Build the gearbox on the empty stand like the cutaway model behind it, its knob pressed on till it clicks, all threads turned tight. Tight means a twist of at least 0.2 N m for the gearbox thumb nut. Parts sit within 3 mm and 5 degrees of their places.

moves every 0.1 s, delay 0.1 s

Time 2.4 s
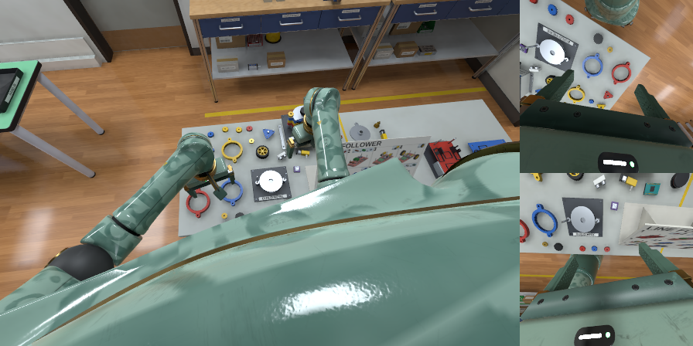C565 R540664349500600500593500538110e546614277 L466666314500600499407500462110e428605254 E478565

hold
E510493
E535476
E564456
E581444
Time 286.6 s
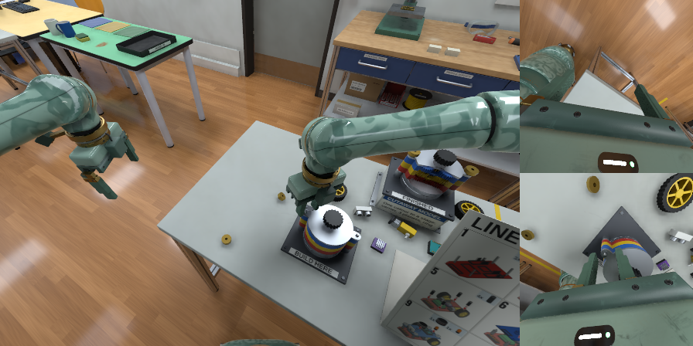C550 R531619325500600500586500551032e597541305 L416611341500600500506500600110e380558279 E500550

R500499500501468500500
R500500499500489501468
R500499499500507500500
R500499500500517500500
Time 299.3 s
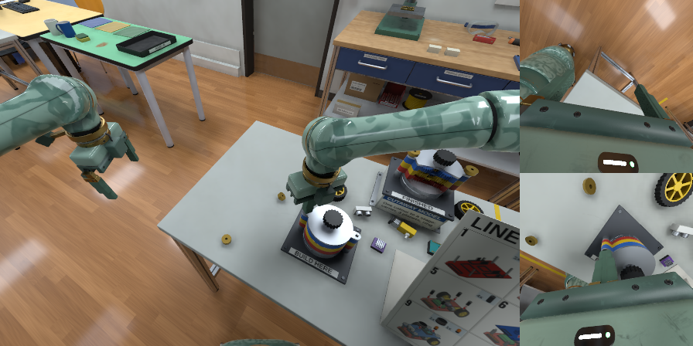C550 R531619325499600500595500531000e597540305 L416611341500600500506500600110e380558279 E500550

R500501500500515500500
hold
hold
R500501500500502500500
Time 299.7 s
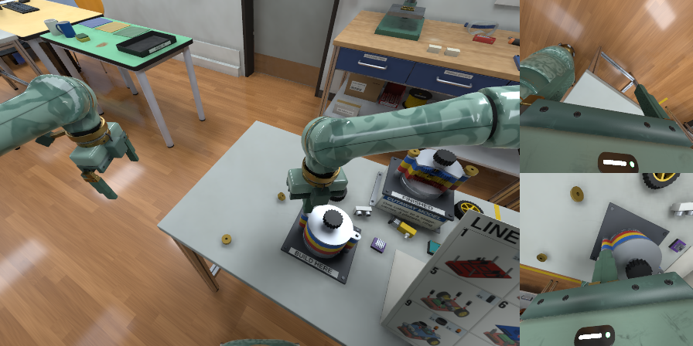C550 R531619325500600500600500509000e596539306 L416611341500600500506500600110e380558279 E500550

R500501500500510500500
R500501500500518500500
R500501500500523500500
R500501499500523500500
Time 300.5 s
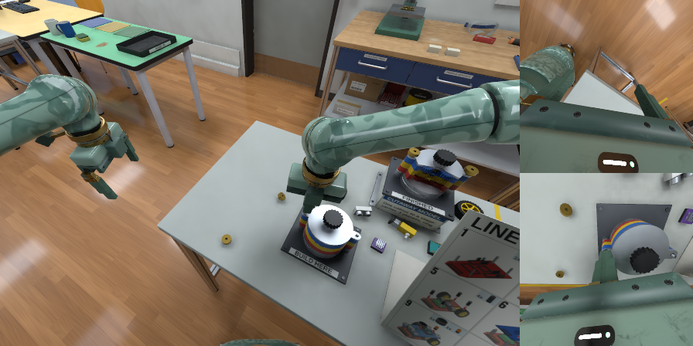C550 R531619325500600500596500473000e595537306 L416611341500600500506500600110e379558279 E500550

R500501500500520500500
R500501500500524500500
R500501499500523500500
R500501500500514500500
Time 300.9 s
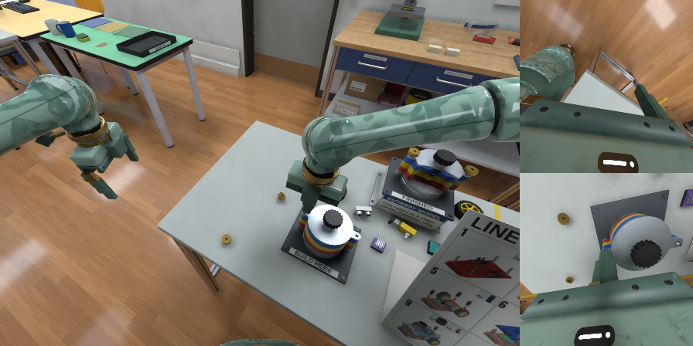C550 R531619325500600500587500451000e595535306 L416611341500600500506500600110e380558279 E500550

hold
hold
R500501500500500500532
hold
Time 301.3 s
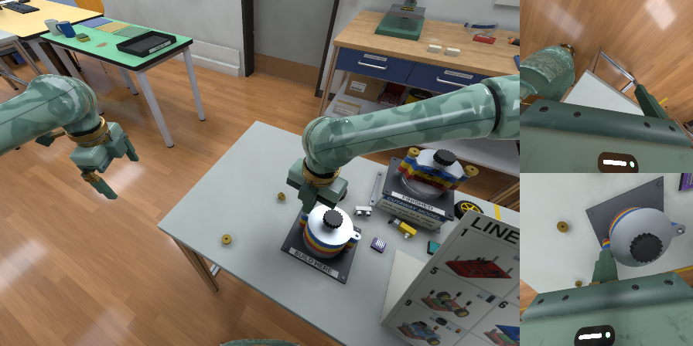C550 R531619325500600500580501440000e594534306 L416611341500600500506500600110e379558279 E500550

hold
R500500499500499500500
R500499499500496500500
R500499499500478500500
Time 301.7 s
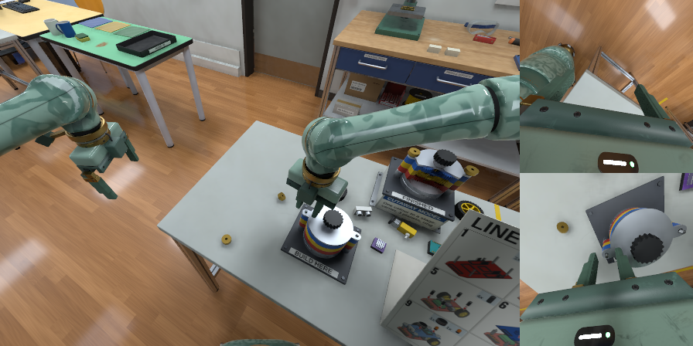C550 R531619325500600500580500440032e594535306 L416611341500600500506500600110e379558279 E500550

R500500500500458500500
R500500500500448500500
R500500499500447501500
R500499499500447501500
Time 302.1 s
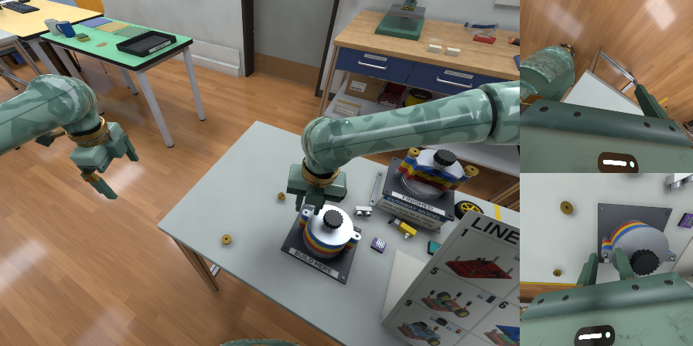C550 R531619325500600500599500487032e595538306 L416611341500600500506500600110e379558279 E500550

R500499500501447500500
R500500500501446500500
R500500499500451500500
R500499500500468500500
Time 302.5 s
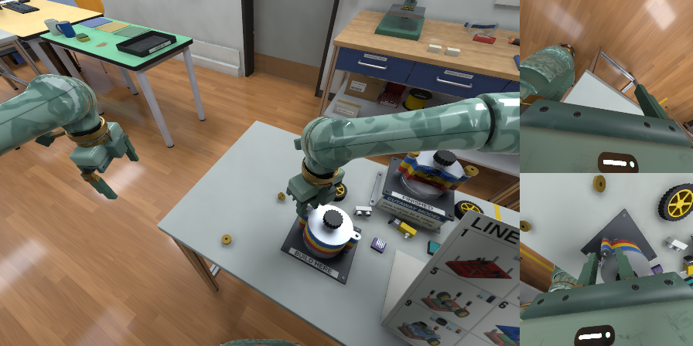C550 R531619325500600500585500552032e597542305 L416611341500600500506500600110e379558279 E500550

R500500500500489500468
R500500500500506500500
R500500499500516500500
R502500502500520500500
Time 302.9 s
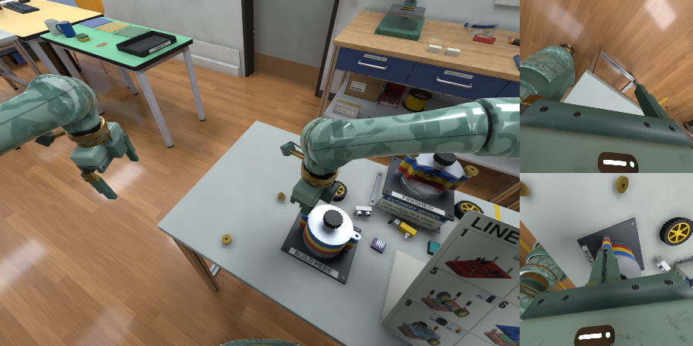C550 R530619324500600500563500578005e597543305 L416611341500600500506500600110e380558279 E500550

R502500502500521500500
R501500502501521499500
R501500502501520499500
R501500502501513500500
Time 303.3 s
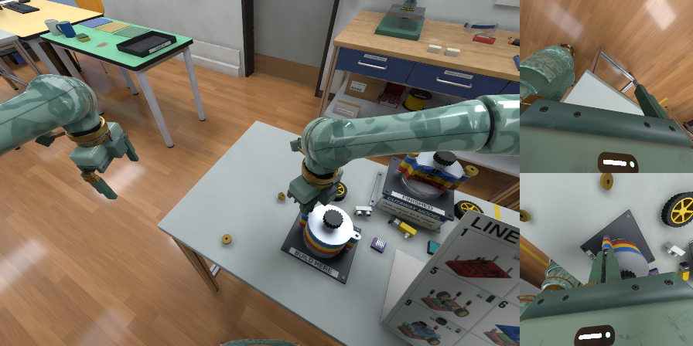C550 R530619324500600500582501558005e597542306 L416611341500600500506500600110e380558279 E500550

hold
hold
R502500502500511499500
R502500502500519499500
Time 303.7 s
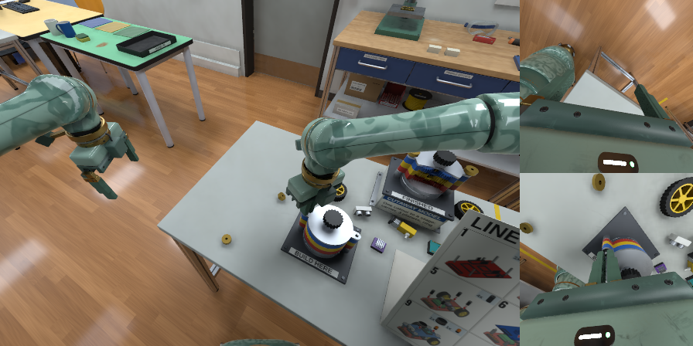C550 R530619324499600500587501549005e597541306 L416611341500600500506500600110e380558279 E500550

R502500502501523499500
R502500502501522500500
R502500502501514500500
hold
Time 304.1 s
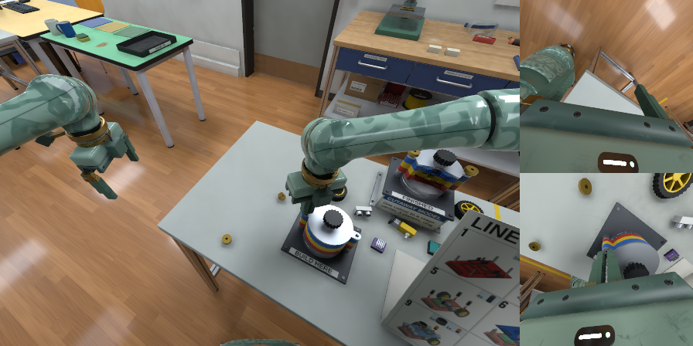C550 R530619324499600500597501523005e596540306 L416611341500600500506500600110e380558279 E500550

hold
R502500502501509499500
R502500502500517499500
R502500502500520499500
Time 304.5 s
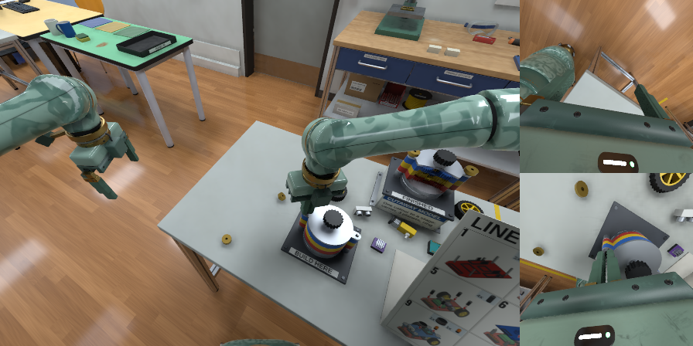C550 R530619324499600500599501515005e596539306 L416611341500600500506500600110e380558279 E500550

R502500502501519499500
R502500502501512499500
hold
hold
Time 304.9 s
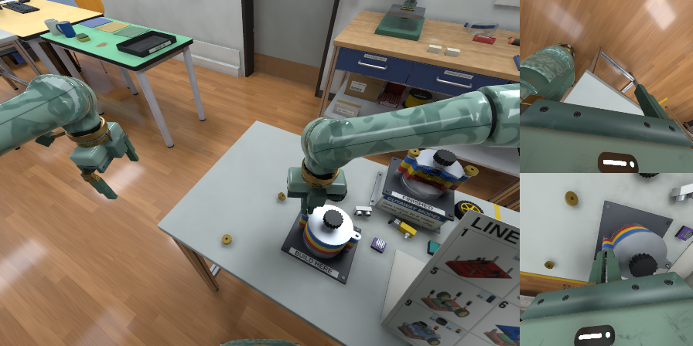C550 R530619324500600500600500493005e596538306 L416611341500600500506500600110e380558279 E500550

R502500502501511500500
R502500502500519500500
R502500501500522499500
R502500501501521499500
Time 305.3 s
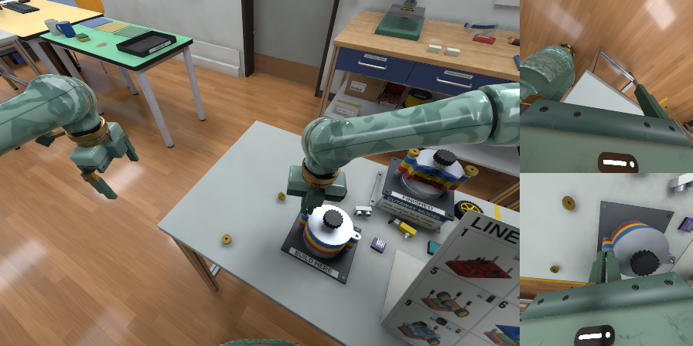C550 R530619325499600500598501480005e596537306 L416611341500600500506500600110e380558279 E500550

R502500501501515499500
hold
hold
R502500501500508500500
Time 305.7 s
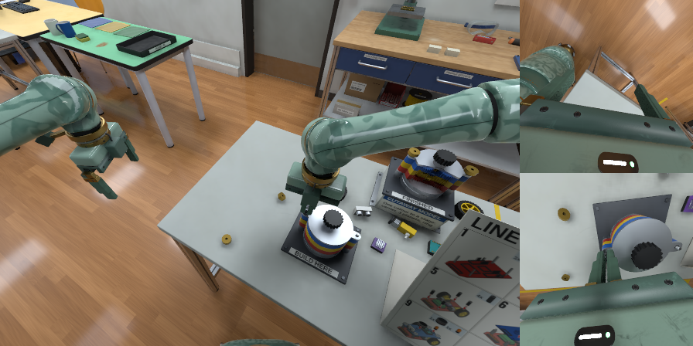C550 R530619325500600500592500462005e595536306 L416611341500600500506500600110e380558279 E500550

R502500501500515500500
R502500501500518499500
R502500501500517499500e500499500
R501500501500511499500
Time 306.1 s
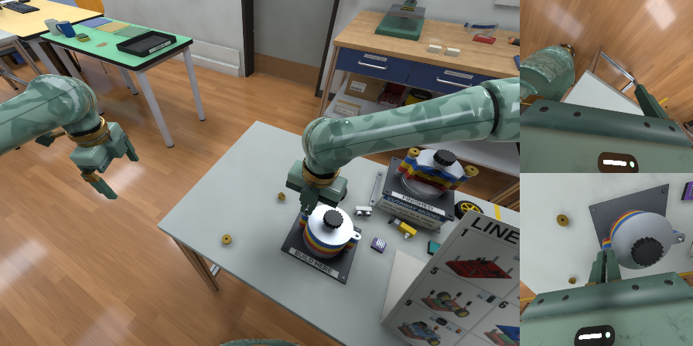C550 R530619325499600500585500448005e595535306 L416611341500600500506500600110e380558279 E500550

R501500501501505500500
hold
hold
R501500500500501499527
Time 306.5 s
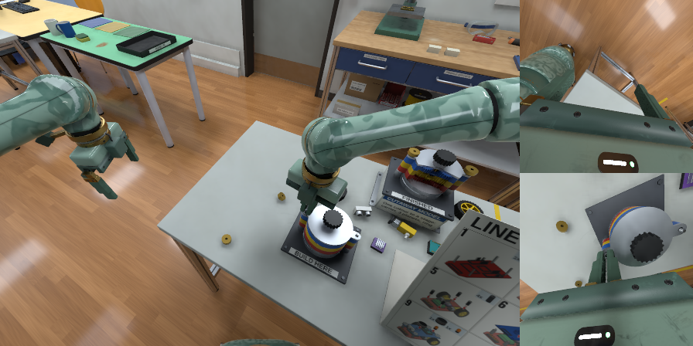C550 R530619325499600500580500440005e595536306 L416611341500600500506500600110e380558279 E500550

hold
hold
R500499500
R500499500501497500500
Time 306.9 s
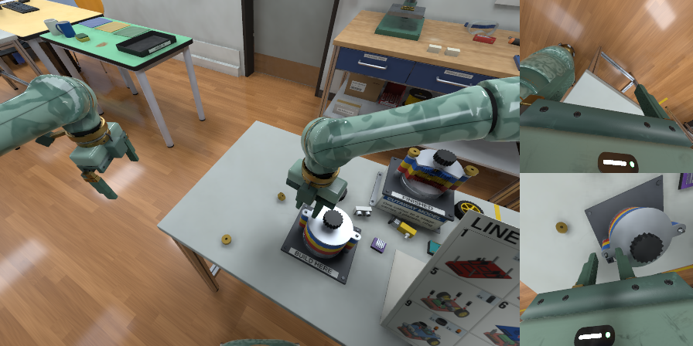C550 R531619325500600500580500439032e594535306 L416612341500600500506500600110e379558279 E500550

R500499500501478501500
R500500499500458501500
R500500499500449500500
R500500500500448500500
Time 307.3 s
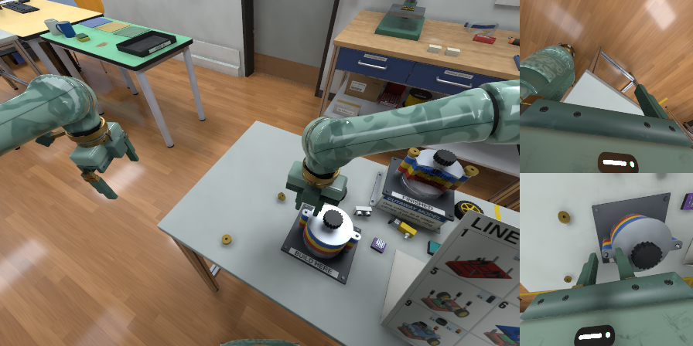C550 R531619325500600500594500467032e595537306 L416611341500600500506500600110e380558279 E500550

R500500500500446500500
R500499500500446501500
R500499499500446501500
R500500499500450500500
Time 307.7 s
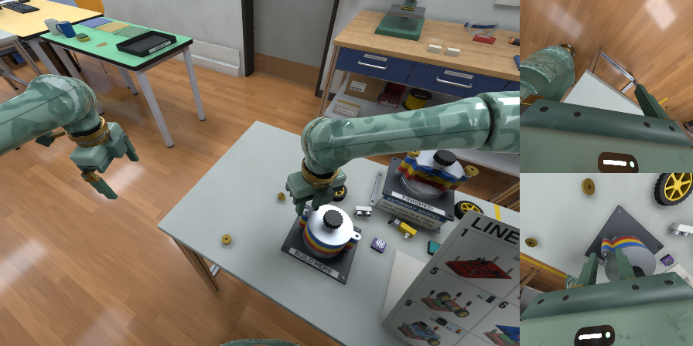C550 R531619325500600500590500543032e597541305 L416611341500600500506500600110e380558279 E500550

R500500499501469500500
R500499500501489500468
R501500500500506500500
R501500500500516500500
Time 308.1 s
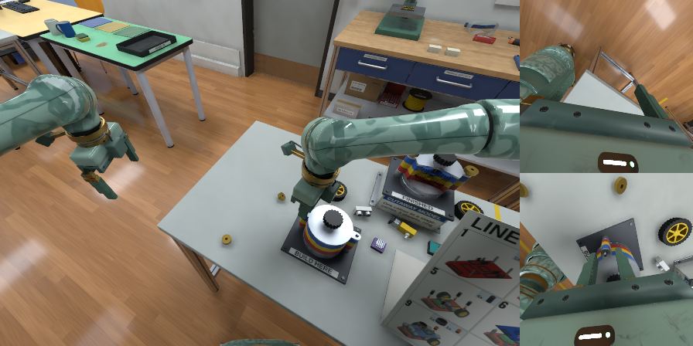C550 R530619325500600500561500579027e598544305 L416612341500600500506500600110e380558279 E500550

R502501502500520499500
R500501501500520500500
R500501500500519500500
R500501500500518500500
